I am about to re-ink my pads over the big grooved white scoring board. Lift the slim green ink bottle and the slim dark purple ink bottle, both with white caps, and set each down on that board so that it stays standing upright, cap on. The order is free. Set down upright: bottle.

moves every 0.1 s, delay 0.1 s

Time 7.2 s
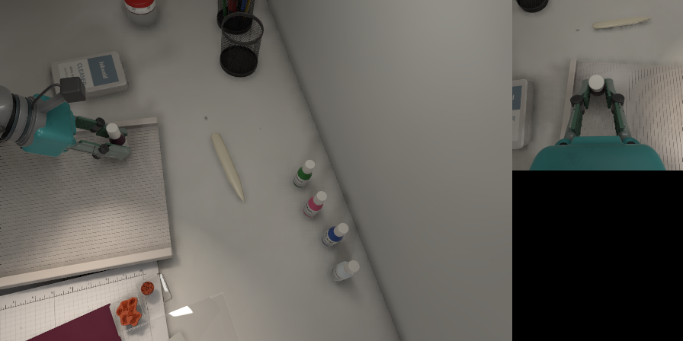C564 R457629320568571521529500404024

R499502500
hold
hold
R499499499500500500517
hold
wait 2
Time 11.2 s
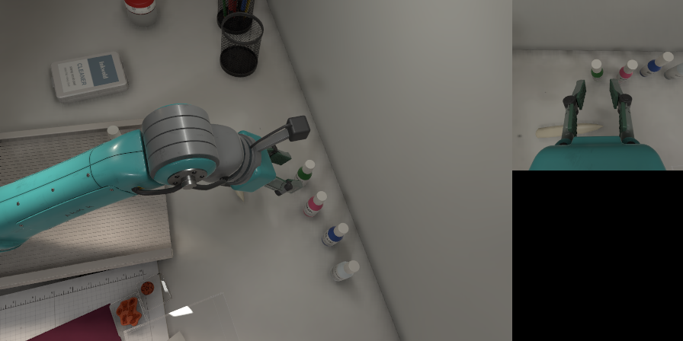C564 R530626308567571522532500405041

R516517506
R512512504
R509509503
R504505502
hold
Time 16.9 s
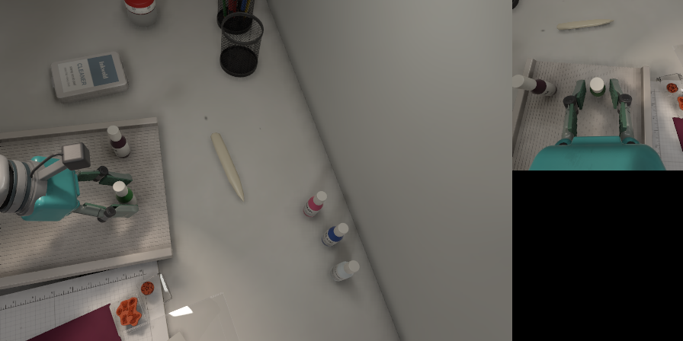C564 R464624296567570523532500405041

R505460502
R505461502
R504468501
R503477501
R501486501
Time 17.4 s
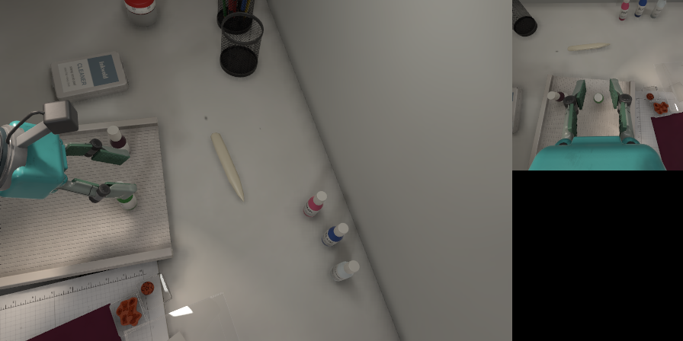C564 R466606297567571523532500405041

R500494500
hold
hold
hold
hold
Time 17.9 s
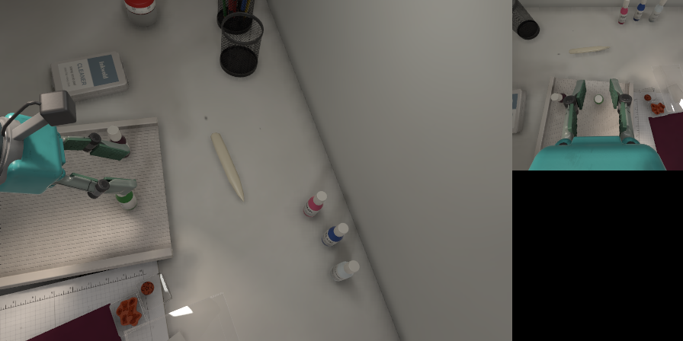C564 R466605297567571523532500405041

hold
hold
hold
hold
hold
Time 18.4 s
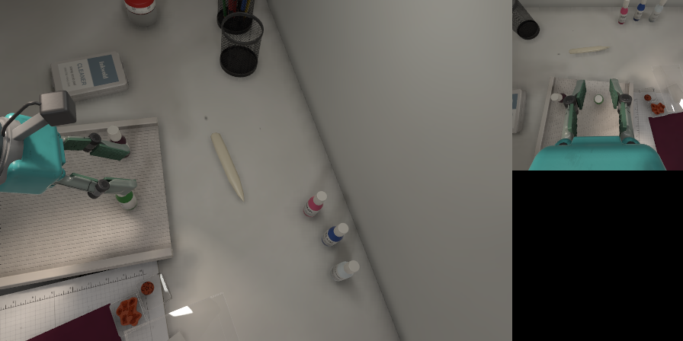C564 R466605297567570523532500405041

done
